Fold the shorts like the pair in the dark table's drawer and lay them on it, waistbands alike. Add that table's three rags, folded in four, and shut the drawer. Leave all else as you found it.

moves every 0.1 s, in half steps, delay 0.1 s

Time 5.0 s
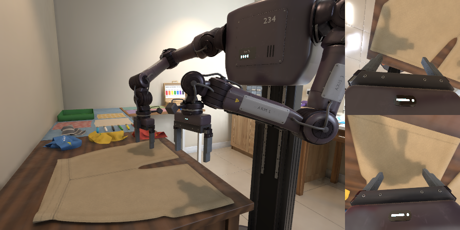C509 R466573467500600500566500425110e496468525 L513555391500600500434500575110e599529383

E321500
E326500
E334500
E346500
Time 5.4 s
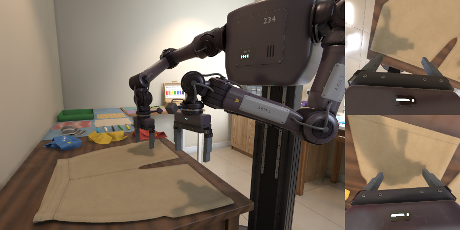C509 R466573467500600500566500425110e496468525 L513555391500600500434500575110e599529383

E361500
E378500
E397500
E418500
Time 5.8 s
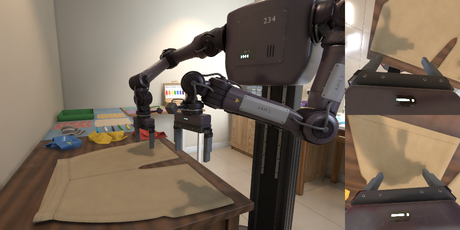C509 R466573467500600500566500425110e496468525 L513555391500600500434500575110e599529383

E441500
E465500
hold
hold
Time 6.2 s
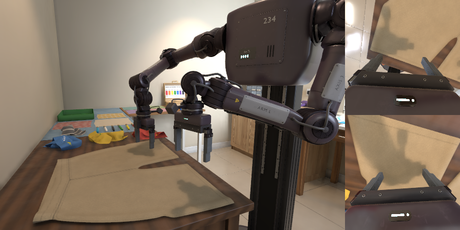C509 R466573467500600500566500425110e496468525 L513555391500600500434500575110e599529383

hold
hold
hold
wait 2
Le497498492
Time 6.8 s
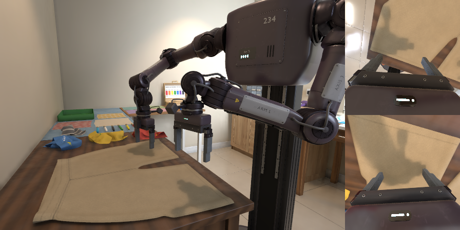C509 R466573467500600500566500425110e496468525 L513555391500600500434500575110e599529383

Le494498483
Le492498477
Le490496476
hold
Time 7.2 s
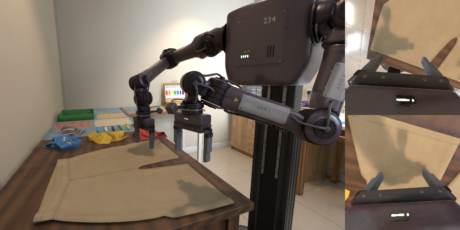C509 R466573467500600500566500425110e496468525 L513555391500600500434500575110e598529379

hold
Le494498494
hold
hold
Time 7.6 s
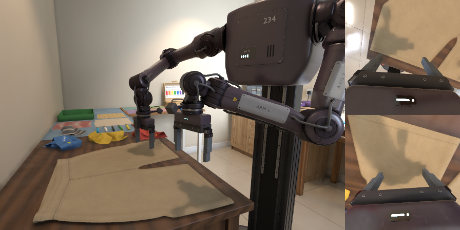C509 R466573467500600500566500425110e496468525 L513555391500600500434500575110e597528378

hold
B499500499
B493500497
B483500492
B473500488
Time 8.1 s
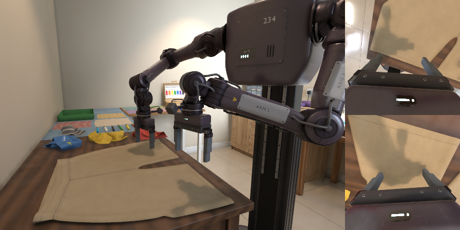C509 R467573469501600500565500424110e499468528 L514555392500600500435500576110e599528380

B464501483
B455501480
B449501477
B443501474
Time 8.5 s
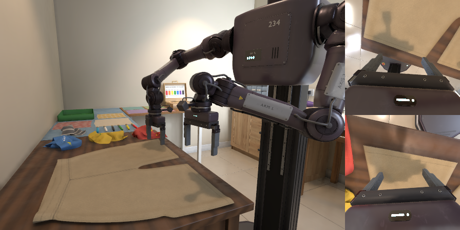C509 R483573487500600500561500421110e520467546 L525555409500600500439500579110e611528392

B439502471
B436502470
B435502470
B434502470
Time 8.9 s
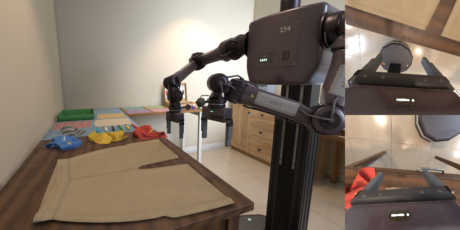C509 R509573515500600500553500415110e553468570 L545555432500600500446500584110e628528408

B435502470
B438502471
B442501473
B448501476
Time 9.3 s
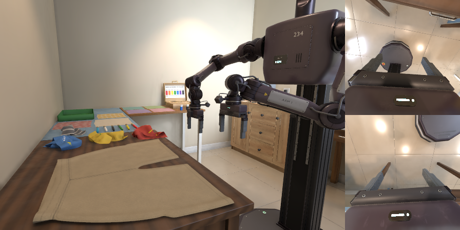C509 R540572540500600500545500411110e587468591 L567555455500600500454500589110e648528423

B455501479
B462501482
B471500486
B480500490
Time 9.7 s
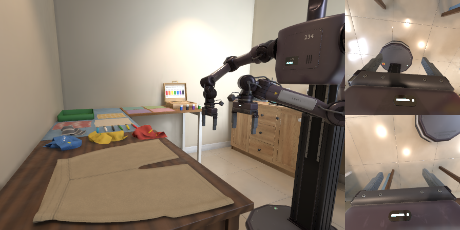C509 R561572556500600500540500408110e609468602 L583555468500600500460500592110e660528431

B490500495
hold
hold
hold
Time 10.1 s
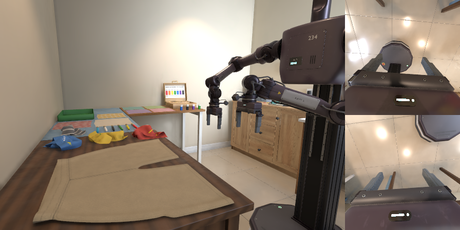C509 R566572559500600500538500408110e612468604 L586555471500600500461500592110e662528432

hold
R506496501
hold
hold
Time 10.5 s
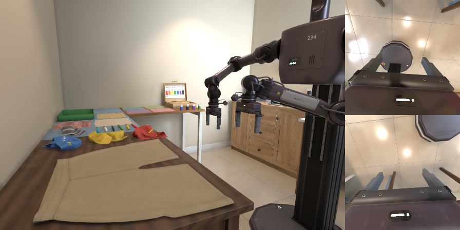C509 R565572558500600500538500408110e612468604 L586555471500600500461500592110e662528432

hold
hold
hold
E507502
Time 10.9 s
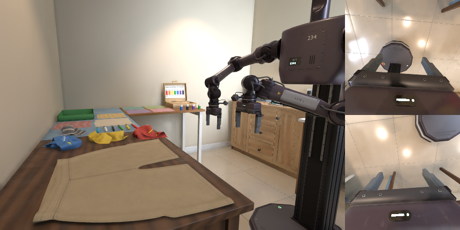C509 R565573558500600500539500408110e612468604 L586555471500600500461500592110e662528432

E526506
E554513
E586520
E615527
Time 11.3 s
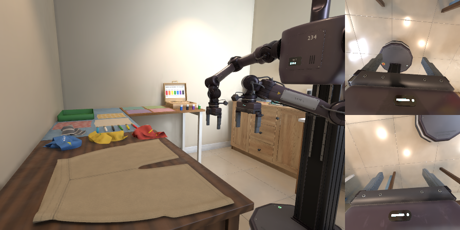C509 R565572558500600500539500408110e612468604 L586555471500600500461500592110e662528432

E636531
E648534
E651535
E643533
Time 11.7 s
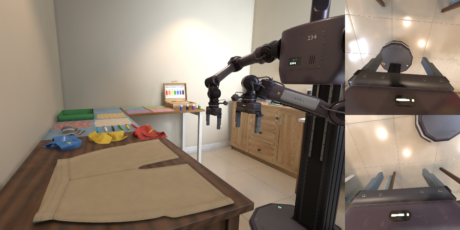C509 R565573558500600500539500408110e612468604 L586555471500600500461500592110e662528432

E626529
E600523
E568516
hold
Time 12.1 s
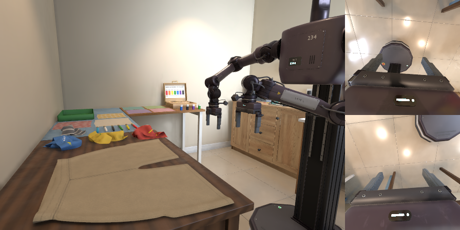C509 R565573558500600500539500408110e612468604 L586555471500600500461500592110e662528432

hold
hold
hold
hold
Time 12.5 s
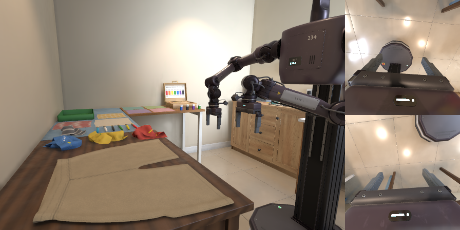C509 R565573558500600500539500408110e612468604 L586555471500600500461500592110e662528432

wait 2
R504500501 L502502499
R504510501e500514500 L502510499e498512501
R504524499e500530500 L502524499e498526501
R502536499e500544500 L502538499e498536501
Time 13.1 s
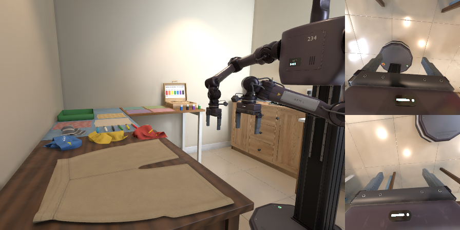C509 R566577558500600500539500408110e612471604 L586559471500600500461500592110e662531432

R502544501e504556499 L502548499e499540502
R502546501e504558499 L502548501e501542502
R502542499e501548498 L502542501e499540504
R502538499e500542500 L502536499e498538501
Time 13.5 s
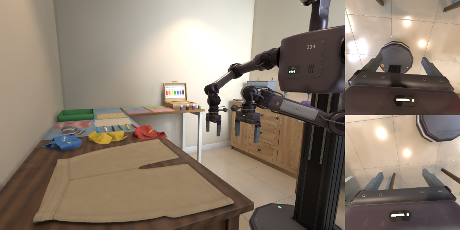C509 R566586559500600500538500408110e613482603 L586568471500600500461500592110e663540432

R502534499e500542500 L502536499e498538501
R502534499e500542500 L502536499e498538501
R502534501e500540500 L502536499e498538501
R502536501e500540500 L502538499e498538501
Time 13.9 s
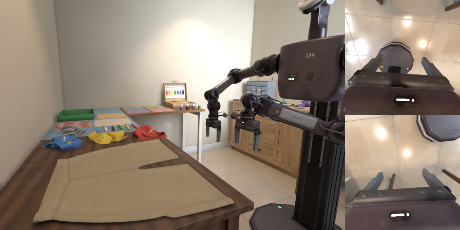C509 R565595558500600500538500408110e613491603 L586577471500600500461500592110e663549432

R502538501e500544500 L502538501e498538501
R502536501e500542500 L502536501e497538503
R502532499e498536499 L502532499e496538501
R502524499e496524501 L502524499e494538500
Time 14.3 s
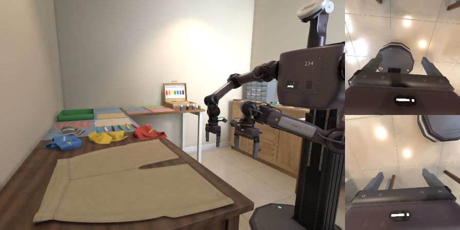C509 R565603559500600500538500408110e613499603 L586586471500600500461500592110e662558432

L502512499e494522500
R504500501
hold
hold
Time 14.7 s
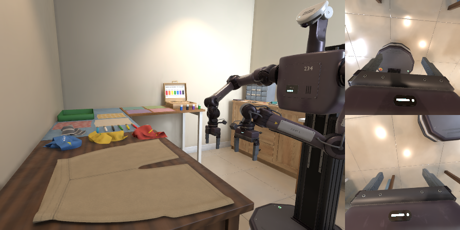C509 R565605558500600500539500408110e612500604 L586587471500600500461500592110e662561432

hold
R500498492496504501500 L503500490499500502500
R494498482493508504495 L503496480499500504500
R493498473488510505500 L505494472497498505500
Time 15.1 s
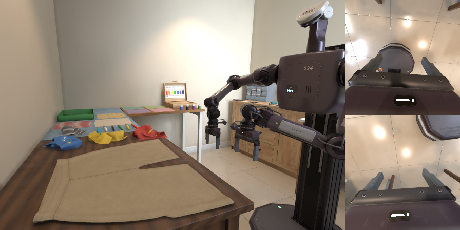C509 R565605557499600497536498407110e613501604 L587587469499600499461500592110e663561430

R488498466484514506492 L507492465496498509500
R485498461481516508500 L507492458496498509500
R482496458481516510497 L507492456496498509500
R483496456481518510500 L508492454496498509500
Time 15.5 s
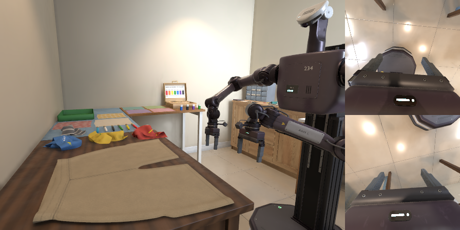C509 R561605548493598484525487404099e615504604 L588585460492600496460500592110e666562423

R483496456479518509496 L508492454494498509500
R483496456479518509500 L506492454493496511500
R482498458479518509497 L506490454495496511500
R480496458479516509500 L508490454496498509500
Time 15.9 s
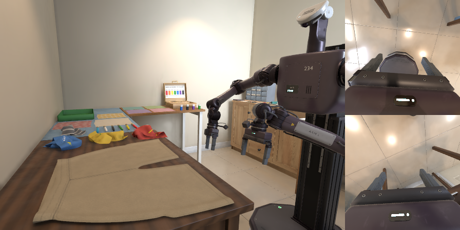C509 R556604538483594470513472405092e621511604 L589583450484598492458501591110e671561415

R482496458481516510496 L507492456496498509500
R482496458481518510500 L507492456496498509500
R482496458479518509497 L508490454494498509500
R482496458479518509500 L508490454493498511500
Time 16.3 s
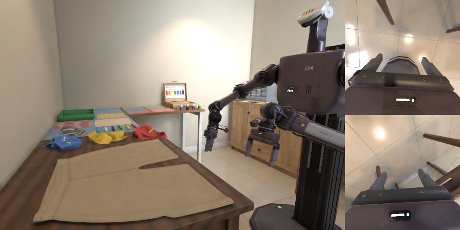C509 R552604529472587459503458409085e626518602 L590581440478597487456502590110e676560409

R482494458481518508496 L508492454495498511500
R482494458481516508500 L508492454496498509500
R481496460479516509497 L505492456496498509500
R481496460479518509500 L505492456496496509500
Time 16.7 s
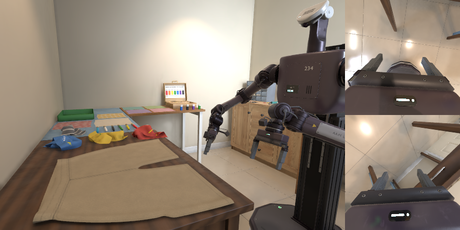C509 R547603520461578451494445417078e631527599 L591580430471594484455502589110e683559403

R482494458481518510497 L507490456495496511500
R481494460481518510500 L508490454493498511500
R481494460479518509496 L508490454494498509500
R481494460479518509500e517536474 L508490454496498509500
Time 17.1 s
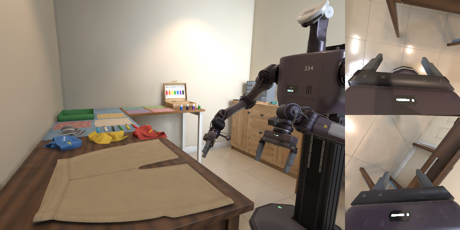C509 R542602511449567446487432428071e636536593 L592578421464591479453502588110e690557399

R481494462481518510497 L508490454496498509500
R481494462481518510500 L508492454494498509500
R483494461479516509496 L508490454495498511500
R483494462479516509500 L508490454495496511500
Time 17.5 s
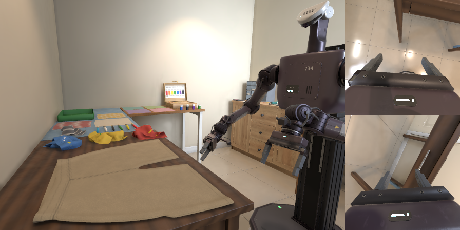C509 R538602502438555444483421441064e640545586 L594576410458587475451501587110e698556399

R481494462481518508497 L507490456496496509500
R481494462481518508500 L505490456496498509500
R480494464479518509496 L507490456493498511500
R483494462479518509500 L507490456493498511500
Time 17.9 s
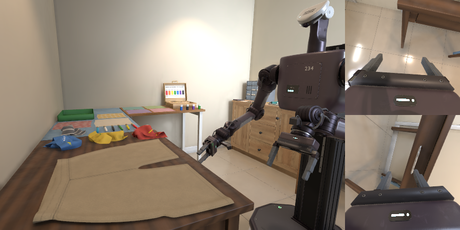C509 R533600493426541446481411459057e643553575 L595573399451582470449501586110e705555402

R483492462481518510497 L507490456495498511500
R482494464481518510500 L507490456496498509500
R482494464479518509496 L507490456494498509500
R482496464480518507500 L505490456493496511500
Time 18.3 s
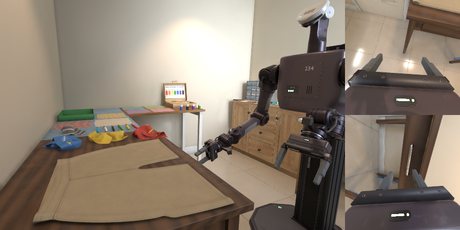C509 R528599484417527452483404476050e646559562 L596571389446577466448501585110e709558416

R482494466481516508500 L507490456495496511500
R484494467481516508500 L507490456496498509500
R487494472483516508496 L508490463494498507500
R490494477486512507500 L506492470496498507500
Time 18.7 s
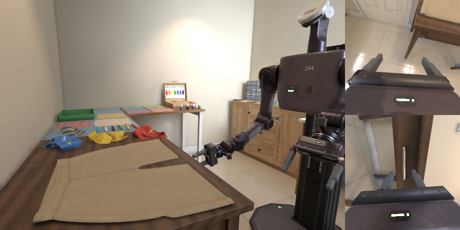C509 R525599478411518459486402489046e646563549 L597569381442573463447500585110e706561436

R492496483491508504500 L506494479498498506500
R496498493495504503500 L504498491
L503498497
hold
